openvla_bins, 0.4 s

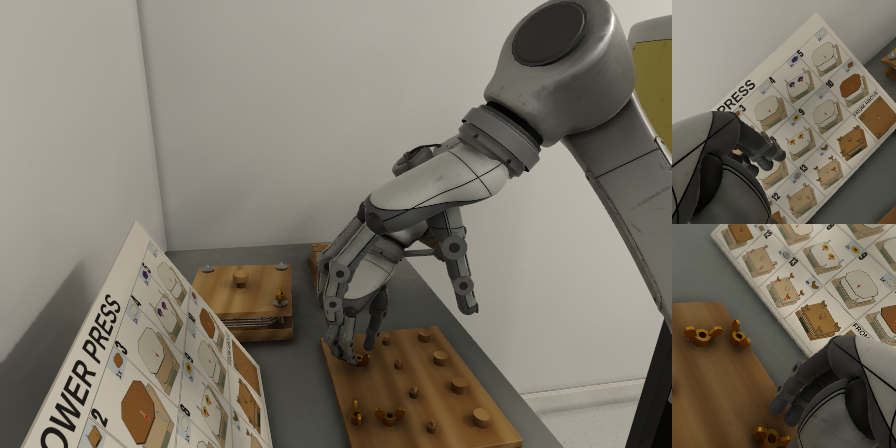R 37 197 684, -1 94 33, -76 21 -62, 28, tips 15 29 134, 26 73 136, 7 72 136, -11 44 71. L 60 69 401, -1 94 33, 100 0 5, 104, tips 9 10 133, 25 -112 135, 6 -113 135, -11 -113 131. Base. Camera 454, 2 -94 -33

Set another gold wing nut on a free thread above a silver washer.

127 136 131 128 128 128 69 128 128 128 128 128 128 128 128 128 128 128 128 128 128 128 128 128 128 255 128 128 128 128 128 128 128 128 128 128 128 128 128 128 128
